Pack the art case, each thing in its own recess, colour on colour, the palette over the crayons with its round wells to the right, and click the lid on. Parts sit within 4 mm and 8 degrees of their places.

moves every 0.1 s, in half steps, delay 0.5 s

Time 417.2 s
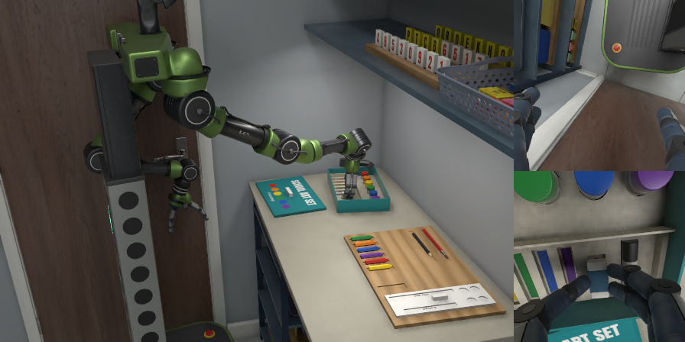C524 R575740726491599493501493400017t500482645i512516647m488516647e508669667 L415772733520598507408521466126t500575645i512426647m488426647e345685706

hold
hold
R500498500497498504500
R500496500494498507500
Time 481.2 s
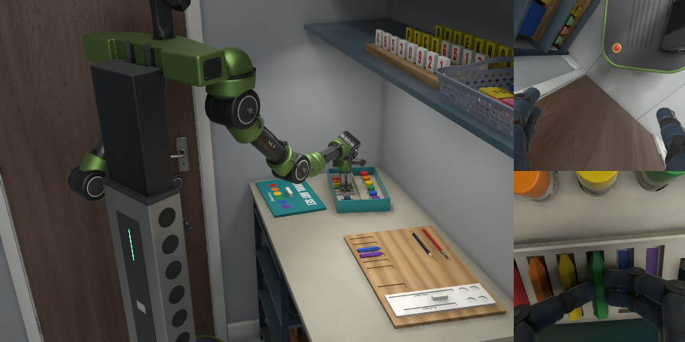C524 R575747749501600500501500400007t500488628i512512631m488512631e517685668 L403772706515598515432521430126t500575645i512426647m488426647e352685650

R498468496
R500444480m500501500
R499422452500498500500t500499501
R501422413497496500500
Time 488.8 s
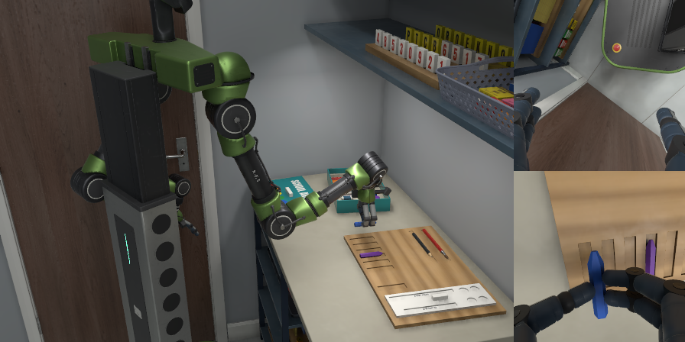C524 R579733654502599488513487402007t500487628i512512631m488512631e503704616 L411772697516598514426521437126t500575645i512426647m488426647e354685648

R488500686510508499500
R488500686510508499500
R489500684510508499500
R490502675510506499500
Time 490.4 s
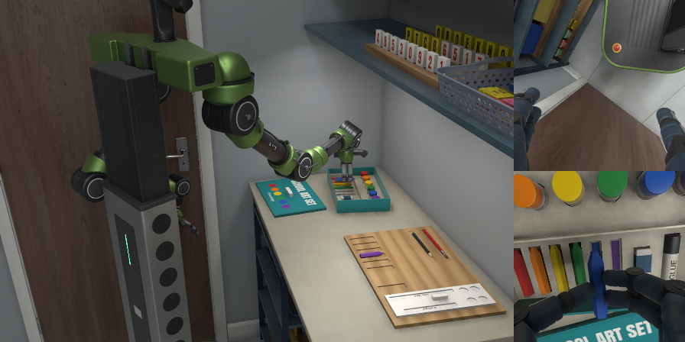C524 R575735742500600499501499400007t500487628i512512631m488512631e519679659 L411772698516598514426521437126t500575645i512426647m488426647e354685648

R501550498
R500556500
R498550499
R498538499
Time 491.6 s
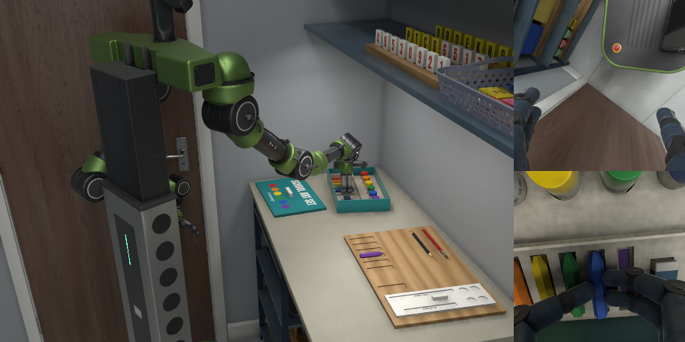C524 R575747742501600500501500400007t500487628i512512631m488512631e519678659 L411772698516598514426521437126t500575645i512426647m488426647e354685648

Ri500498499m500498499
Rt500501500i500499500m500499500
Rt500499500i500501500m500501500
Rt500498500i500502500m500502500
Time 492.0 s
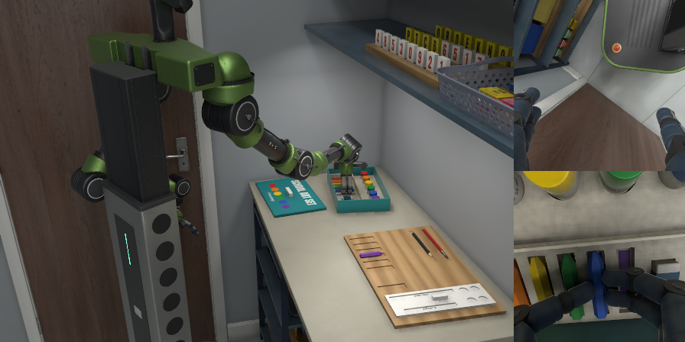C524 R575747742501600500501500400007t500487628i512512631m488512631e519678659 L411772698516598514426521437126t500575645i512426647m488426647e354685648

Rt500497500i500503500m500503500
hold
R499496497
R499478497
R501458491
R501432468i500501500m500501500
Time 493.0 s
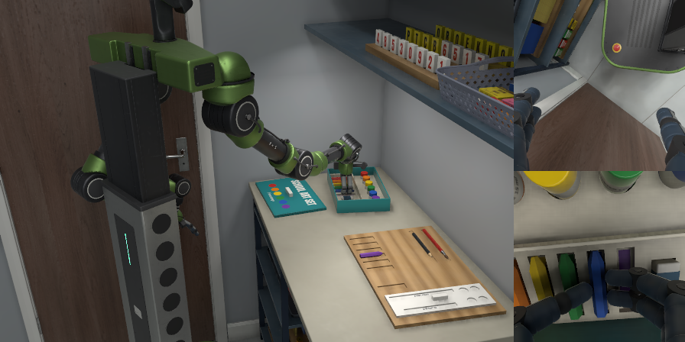C524 R575747742501600500501500400013t500484628i512515631m488514631e519678659 L411772698516598514426521437126t500575645i512426647m488426647e354685648

R508482324497494498500
R507492318496494500500
R507496318496494500500
R505500317494494499500
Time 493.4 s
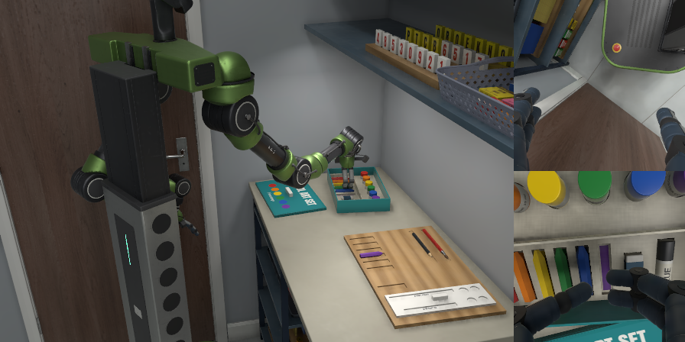C524 R575737735501600500502500400014t500484629i512515631m488515631e517684653 L411772698516598513426521437126t500575645i512426647m488426647e354685648

R506500320495492497500
R506500320495492497500
R507500318495492497500
R507500318
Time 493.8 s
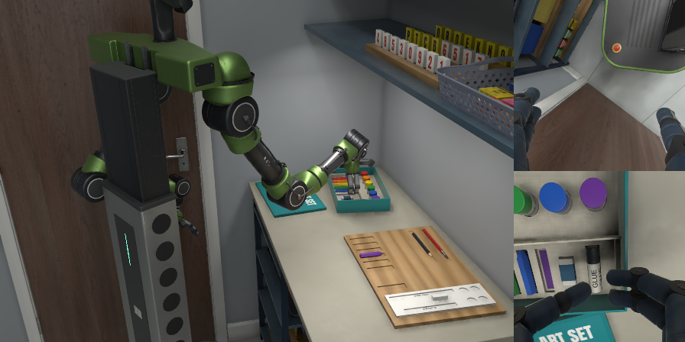C524 R577732710502600499504499400015t500483629i512515631m488515631e512695638 L411772698516598514426521437126t500575645i512426647m488426647e354685648

R507500318496494500500
R506500320496494500500
R507502323496494500500
R506504332497494498500
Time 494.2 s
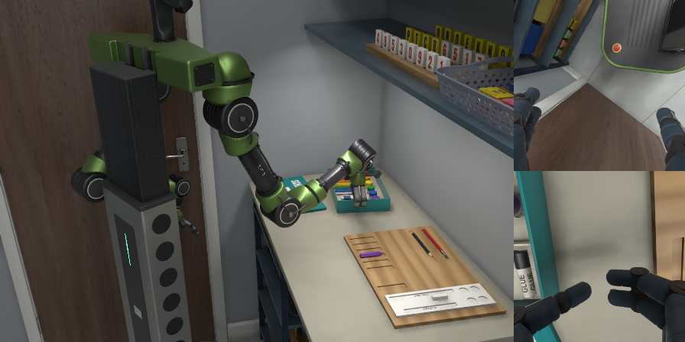C524 R578732683504600497508497400015t500483629i512515631m488515631e506702625 L411772698516598514426521437126t500575645i512426647m488426647e354685648

R505508348497496498500
R503514382
R502518417
R501514453
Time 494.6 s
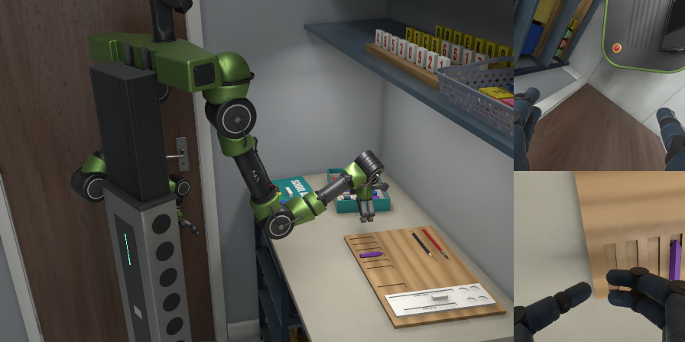C524 R579732655505600496511496401015t500483629i512515631m488515631e501705615 L411772697516598514426521437126t500575645i512426647m488426647e354685648

R500510477
hold
hold
hold
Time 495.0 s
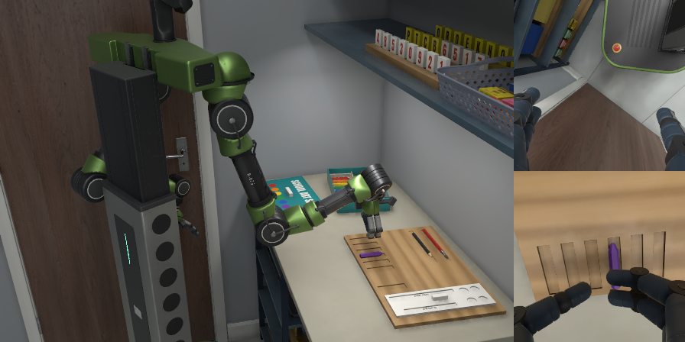C524 R580733631506600495513494401015t500483629i512515631m488515631e498706608 L411772697516598514426521437126t500575645i512426647m488426647e354685648

hold
R497512505498498503500t500498500i500502500m500502500
R495528508497498508500
R496548510496498510500
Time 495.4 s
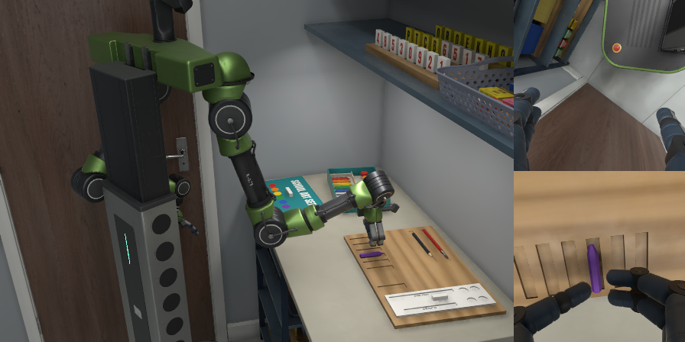C524 R580735625506600494513494401015t500483629i512515631m488515631e498707607 L411772697516598514426521437126t500575645i512426647m488426647e354685648

R497562508
R497562505500500504500
R496554502
R497538501
R497526501
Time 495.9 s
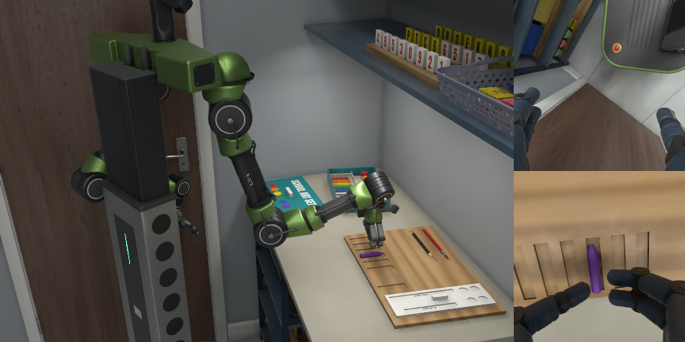C524 R580737626505600494514493401017t500482629i512517631m488517631e498707607 L411772697516598514426521437126t500575645i512426647m488426647e354685648

R500514500500500500500
hold
hold
Rt500498502
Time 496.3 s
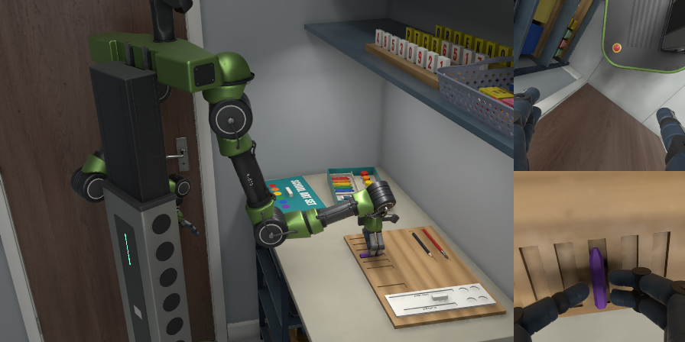C524 R580746627501600493514493401019t500481629i512517631m488517631e497707607 L411772697516598514426521437126t500575645i512426647m488426647e354685648

Rt500498503
hold
Rt500501503i500495500m500496500
Rt500503502m500495500
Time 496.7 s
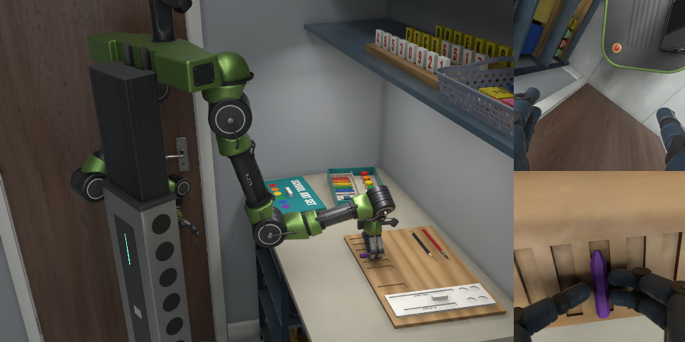C524 R580749627501600493514493401018t500483628i512517631m488517631e497707607 L411772697516598514426521437126t500575645i512426647m488426647e354685648

Rt500504501i500495500m500495500
Rt500504501m500495500
Rt500504501i500500499m500500499
Rm500501500
Rt500499500i500498499m500498499
Rt500500499i500496498m500495498
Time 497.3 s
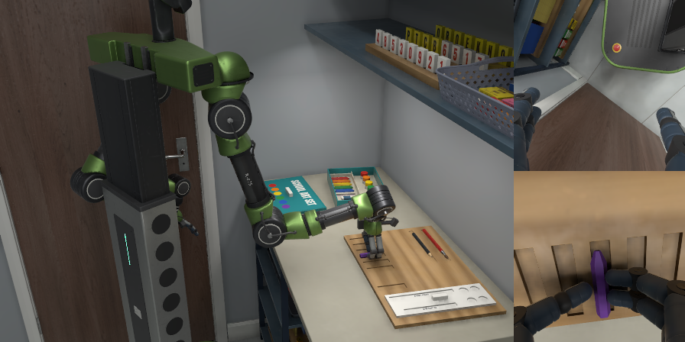C524 R580749627501600493514493401012t500485629i512514631m488514631e497707607 L411772698516598514426521437126t500575645i512426647m488426647e354685648

hold
R498498499i500497499m500496499
R497488501t500502500i500497499
R497474501
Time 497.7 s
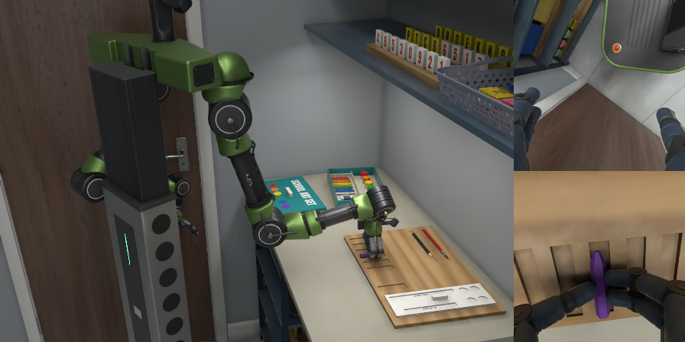C524 R580749627501600493514493401008t500489628i512514631m488514631e497707607 L411772697516598514426521437126t500575645i512426647m488426647e354685648

R497458505
R496430528
R495410561
R494412605500502500500
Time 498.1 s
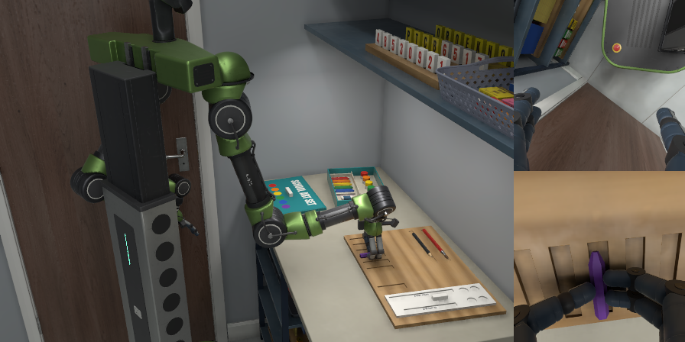C524 R580749627501600493514493401008t500488628i512512630m488512630e497707607 L411772697516598514426521437126t500575645i512426647m488426647e354685648

R492430641500504500500
R490458668500506500500
R488478681500508500500
R489490688502508501500
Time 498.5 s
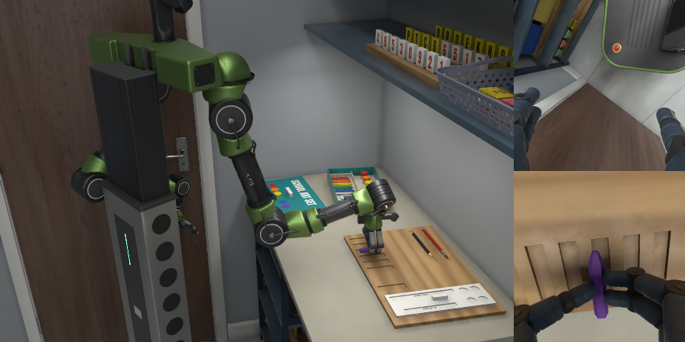C524 R580742628501600493514493401007t500488628i512512630m488512631e498707608 L411772697516598514426521437126t500575645i512426647m488426647e354685648

R489496688502508501500
R488498690503508499500
R488498690501508498500
R489498688501508498500
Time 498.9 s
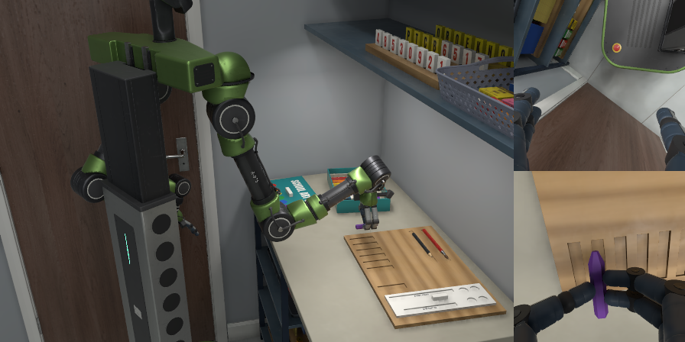C524 R579732649501600492512492401007t500488628i512512630m488512631e502705613 L411772697516598514426521437126t500575645i512426647m488426647e354685648

R489498688501508498500
R489498688503508499500
R488500686503508499500
R489502677
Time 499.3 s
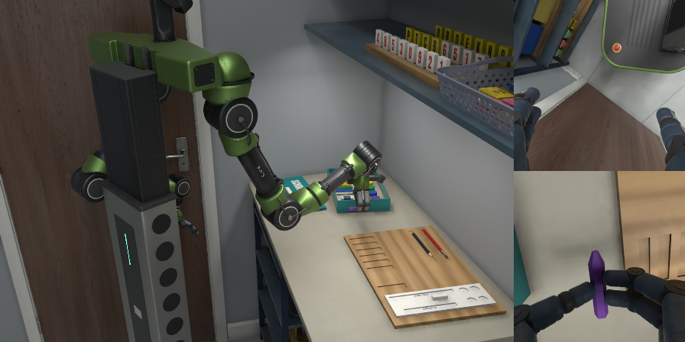C524 R578732678500600492508492401007t500488628i512512630m488512631e507702623 L411772698516598514426521437126t500575645i512426647m488426647e354685648

R489506661503506499500
R492512627
R493516590
R497514550
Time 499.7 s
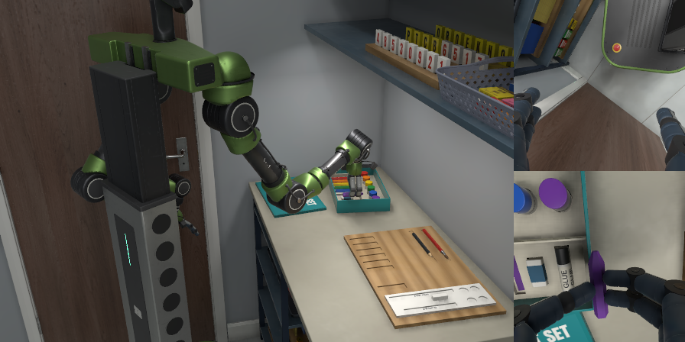C524 R576732706500600492504492400007t500488628i512512630m488512631e512695637 L411772698516598514426521437126t500575645i512426647m488426647e354685648

hold
R501504506t500503498i500498500m500497498
R500502500501500498500
hold
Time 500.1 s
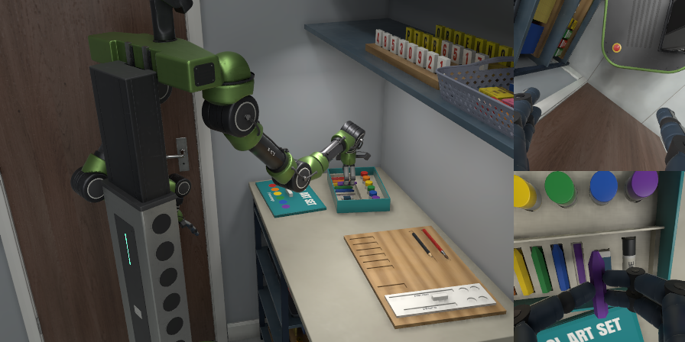C524 R575733730499600492501492400007t500488628i512512630m488512631e517685652 L411772698516598514426521437126t500575645i512426647m488426647e354685648

hold
R499512497
R499528497501498498500
R499546497
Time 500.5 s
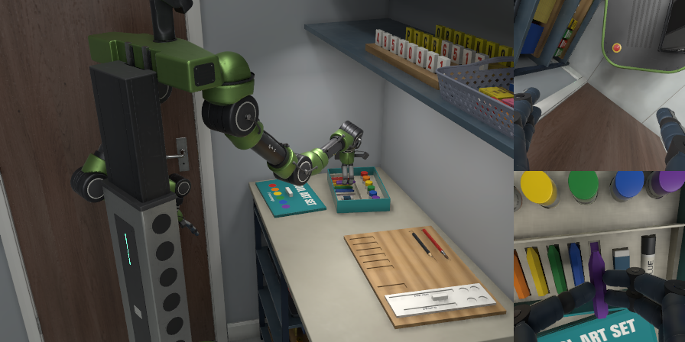C524 R575734735500600493501493400007t500488628i512512631m488512631e518681656 L411772698516598514426521437126t500575645i512426647m488426647e354685648

R499554497
R501550498
R499542497
R498530499
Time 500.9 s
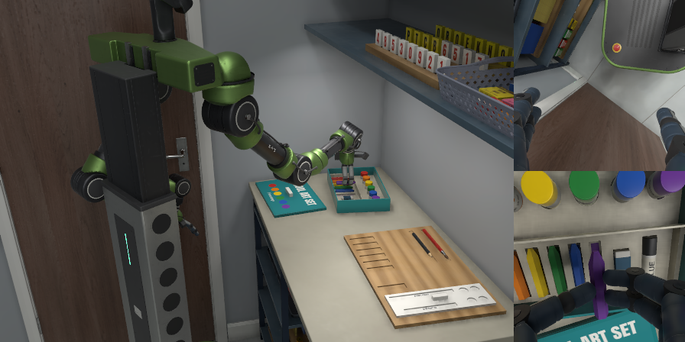C524 R575735735500600493501493400007t500488628i512512631m488512631e518681656 L411772698516598513426521437126t500575645i512426647m488426647e354685648

R498522499
hold
hold
hold
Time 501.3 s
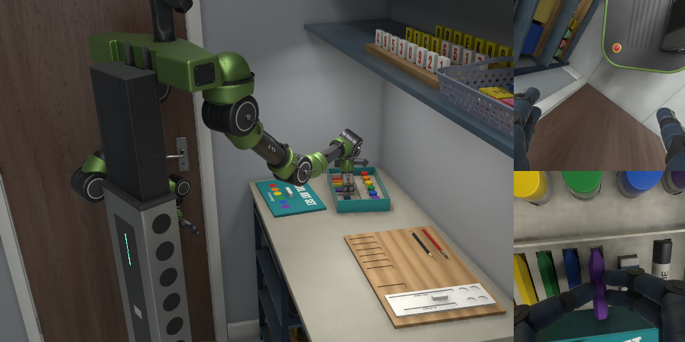C524 R575743735501600493502493400007t500488628i512512631m488512631e518682656 L411772698516598514426521437126t500575645i512426647m488426647e354685648

hold
Rt500501499m500498499
Rt500500501i500499500m500500501
Rt500498500i500502500m500502500
